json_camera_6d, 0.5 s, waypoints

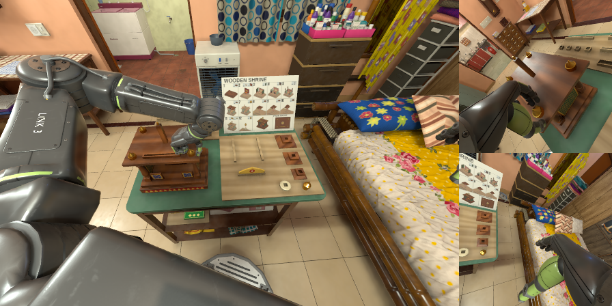R 425 3 303, 0 64 77, 55 -64 54, 96, tips 15 -12 123, 21 106 124, 4 106 125, -13 107 122, -28 104 102. L -139 -6 573, 0 64 77, 95 25 -21, 37, tips 15 -21 124, 24 -73 125, 6 -73 125, -10 -40 66, -21 -39 60. Base. Head 18 50. Camera 1417, 0 -64 -77
{"right": {"position": [0.425, 0.003, 0.303], "rotation": [-0.836, -0.423, 0.351, 0.549, -0.639, 0.538], "gripper": 0.096, "thumb": [0.015, -0.012, 0.123], "index": [0.021, 0.106, 0.124], "middle": [0.004, 0.106, 0.125], "ring": [-0.013, 0.107, 0.122], "little": [-0.028, 0.104, 0.102]}, "left": {"position": [-0.139, -0.006, 0.573], "rotation": [0.327, -0.728, 0.602, 0.945, 0.251, -0.210], "gripper": 0.037, "thumb": [0.015, -0.021, 0.124], "index": [0.024, -0.073, 0.125], "middle": [0.006, -0.073, 0.125], "ring": [-0.010, -0.040, 0.066], "little": [-0.021, -0.039, 0.060]}, "base": [0.000, 0.000, 0.000], "head": [0.314, 0.874]}

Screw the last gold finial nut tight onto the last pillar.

{"right": {"position": [0.425, 0.003, 0.303], "rotation": [-0.835, -0.423, 0.351, 0.550, -0.639, 0.538], "gripper": 0.096, "thumb": [0.015, -0.012, 0.123], "index": [0.021, 0.106, 0.124], "middle": [0.004, 0.106, 0.125], "ring": [-0.013, 0.107, 0.122], "little": [-0.028, 0.104, 0.102]}, "left": {"position": [-0.138, -0.006, 0.573], "rotation": [0.329, -0.726, 0.603, 0.944, 0.253, -0.211], "gripper": 0.015, "thumb": [0.016, -0.039, 0.121], "index": [0.023, -0.062, 0.124], "middle": [0.006, -0.061, 0.123], "ring": [-0.010, -0.040, 0.064], "little": [-0.021, -0.039, 0.058]}, "base": [0.000, 0.000, 0.000], "head": [0.314, 0.873]}
